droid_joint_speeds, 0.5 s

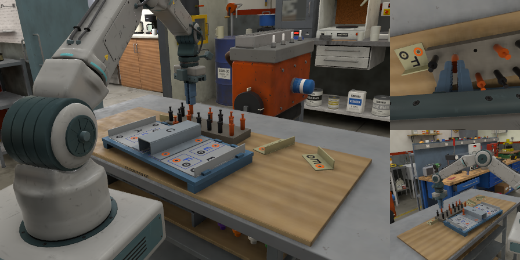R joints -5 47 4 70 -3 63 28, 685 81 960, -1 0 -100, -33 -94 0, 8. Torso joints 528. Camera -271 -437 1254, 83 44 -35, 45 -89 -5

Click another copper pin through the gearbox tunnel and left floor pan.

[-0.01, -0.27, 0.00, 0.07, 0.02, 0.20, 0.01, 1.00, 0.000]
